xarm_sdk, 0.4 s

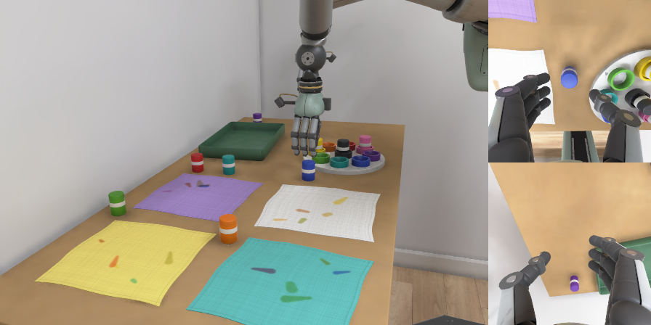R 638 -390 160, 0 -1 -100, 0 100 -1, 61, tips 0 -40 145, 23 39 147, 0 38 147, -23 38 147. L 478 108 97, 0 0 -100, 0 -100 0, 62, tips 0 41 145, 23 -39 147, 0 -39 147, -23 -39 147. Base. Camera 134 1188 443, 43 -84 -33, -90 -44 -4
right.set_servo_cartesian([638.0, -389.8, 160.1, -179.7, -0.1, -180.0])
right.set_gripper_position(411)
right.move_thumb(0.0, -40.3, 145.1)
right.move_index(23.0, 38.6, 146.6)
right.move_middle(0.0, 38.4, 146.8)
right.move_ring(-23.0, 38.4, 146.6)
left.set_servo_cartesian([477.9, 108.4, 97.3, -179.9, 0.1, 0.0])
left.set_gripper_position(419)
left.move_thumb(0.0, 41.1, 144.9)
left.move_index(23.0, -38.9, 146.8)
left.move_middle(0.0, -38.9, 146.8)
left.move_ring(-23.0, -38.9, 146.8)
base.move(0.0, 0.0, 0.0)

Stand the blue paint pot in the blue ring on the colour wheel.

right.set_servo_cartesian([638.1, -389.8, 160.3, -179.6, -0.1, -180.0])
right.set_gripper_position(413)
right.move_thumb(0.0, -40.7, 145.1)
right.move_index(23.0, 39.2, 146.7)
right.move_middle(0.0, 38.7, 146.8)
right.move_ring(-23.0, 38.7, 146.6)
left.set_servo_cartesian([477.3, 108.7, 72.3, -180.0, 0.1, 0.0])
left.move_thumb(0.0, 41.1, 145.0)
left.move_index(23.0, -39.3, 146.9)
left.move_middle(0.0, -39.3, 146.9)
left.move_ring(-23.0, -39.3, 146.9)
